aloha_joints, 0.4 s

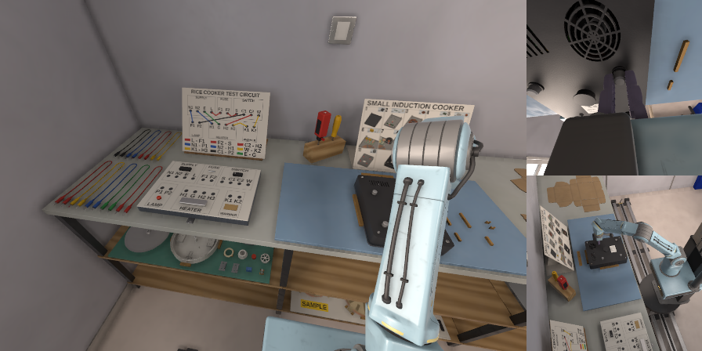R joints 3 43 -38 84 6 75 -67, 577 -247 86, -1 1 -100, 0 -100 -1, 14. Torso joints 404. Base. Camera 23 198 599, 74 12 -67, 16 -99 0
[0.058, 0.742, -0.657, 1.462, 0.113, 1.312, -1.173, 0.20, 0.404, 0.000, 0.000, 0.000]

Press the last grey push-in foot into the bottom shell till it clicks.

[0.047, 0.756, -0.676, 1.469, 0.139, 1.303, -1.187, 0.00, 0.404, 0.000, 0.000, 0.000]
